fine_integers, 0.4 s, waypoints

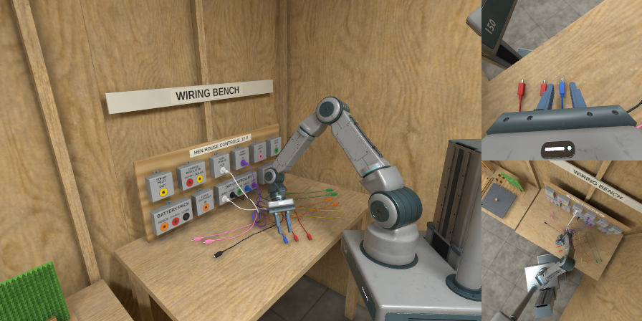R 376 -182 50, -16 54 -82, 96 29 0, 31. Base. Camera 445 765 658, 9 -95 -31, -100 -8 -5
37583,-18209,4952,-15637,-20966,-4852,3068,0,0,0

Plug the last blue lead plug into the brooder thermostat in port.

37587,-18116,1249,-16286,-20538,-5065,3068,0,0,-3
